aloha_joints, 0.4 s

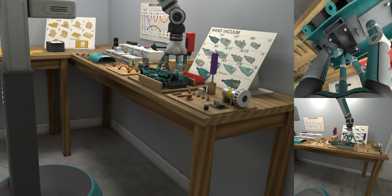R joints 37 60 83 -3 36 -38, 539 -365 913, -1 -3 -100, 100 6 -1, 8, tips 0 -12 146, 89 -29 145, 8 10 146, -6 9 146, -89 -29 145. Torso joints 856. Base. Camera -225 -1512 1179, 46 84 -27, 88 -47 4
[0.640, 1.046, 1.454, -0.047, 0.633, -0.663, 0.05, 0.000, -0.012, 0.146, 0.089, -0.029, 0.145, 0.008, 0.010, 0.146, -0.006, 0.009, 0.146, -0.089, -0.029, 0.145, 0.856, 0.000, 0.000, 0.000]

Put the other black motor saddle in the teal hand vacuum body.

[0.640, 1.051, 1.452, -0.047, 0.631, -0.663, 0.00, 0.000, -0.009, 0.144, 0.089, -0.029, 0.145, 0.006, 0.007, 0.144, -0.004, 0.008, 0.145, -0.090, -0.030, 0.145, 0.856, 0.000, 0.000, 0.000]
